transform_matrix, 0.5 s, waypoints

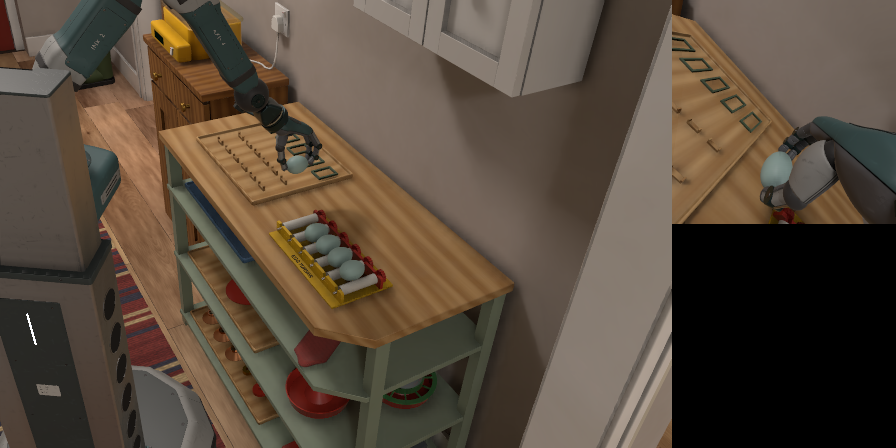R 360 -449 123, -3 -6 -100, 60 -80 3, 51, tips 15 13 124, 21 80 125, 4 79 125. Base. Camera -1063 -580 976, 81 1 -59, 6 -100 6
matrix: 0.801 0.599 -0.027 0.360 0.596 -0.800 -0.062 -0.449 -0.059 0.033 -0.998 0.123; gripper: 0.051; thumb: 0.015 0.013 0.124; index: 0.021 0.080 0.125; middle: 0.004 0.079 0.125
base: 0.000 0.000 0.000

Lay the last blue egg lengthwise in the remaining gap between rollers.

matrix: 0.811 0.562 -0.162 0.239 0.553 -0.827 -0.098 -0.483 -0.189 -0.011 -0.982 0.107; gripper: 0.037; thumb: 0.016 0.021 0.124; index: 0.021 0.073 0.124; middle: 0.004 0.078 0.125
base: 0.000 0.000 -0.001
